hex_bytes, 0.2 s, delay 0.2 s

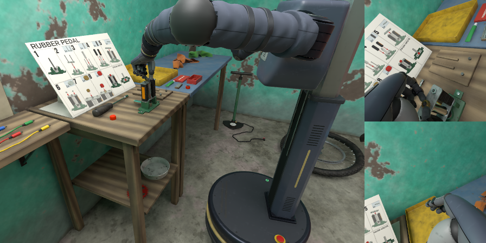R -6 101 1181, -74 57 -36, -48 -7 88, 96, tips 15 -12 123, 21 106 124, 4 106 125, -13 107 122, -28 104 102. L -137 275 840, 0 100 -1, 59 -1 -81, 3, tips 18 -34 106, 18 -59 108, 6 -44 63, -10 -42 57, -22 -41 51. Base. Camera 1190, 1 48 88, 100 -3 0

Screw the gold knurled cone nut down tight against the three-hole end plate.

8008008008008008000008008008008008008008008008008008008008008008007FD7F77FE7F37FEA24FFF8008008008008008008007F67F2800800800800800800800800800
